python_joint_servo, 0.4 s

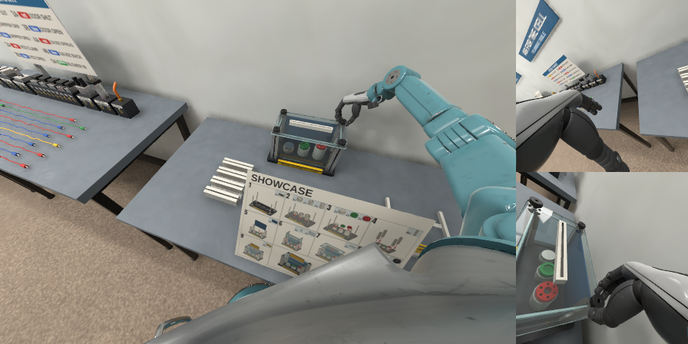R joints 63 57 -42 47 84 -60 -33, 575 -563 963, 0 0 -100, 98 17 0, 25, tips 15 27 124, 24 68 125, 7 66 126. L joints 67 70 -18 118 77 -105 34, 423 377 1213, 0 0 -100, -100 0 0, 96, tips 15 12 123, 21 -106 124, 4 -106 125. Torso joints 341. Base. Head -20 52. Camera 127 -25 1390, 58 -21 -79, -34 -94 0
right.servo_j([1.100, 1.001, -0.738, 0.815, 1.465, -1.040, -0.582])
right.gripper.move(0.025)
right.move_thumb(0.015, 0.027, 0.124)
right.move_index(0.024, 0.068, 0.125)
right.move_middle(0.007, 0.066, 0.126)
left.servo_j([1.169, 1.219, -0.313, 2.065, 1.347, -1.835, 0.594])
left.gripper.move(0.096)
left.move_thumb(0.015, 0.012, 0.123)
left.move_index(0.021, -0.106, 0.124)
left.move_middle(0.004, -0.106, 0.125)
torso.move(0.341)
base.move(0.000, 0.000, 0.000)
head.move(-0.347, 0.906)

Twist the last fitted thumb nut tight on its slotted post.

right.servo_j([1.044, 1.062, -0.775, 0.991, 1.320, -0.961, -0.196])
right.gripper.move(0.007)
right.move_thumb(0.016, 0.039, 0.121)
right.move_index(0.023, 0.061, 0.124)
right.move_middle(0.006, 0.060, 0.123)
left.servo_j([1.168, 1.220, -0.312, 2.066, 1.348, -1.835, 0.594])
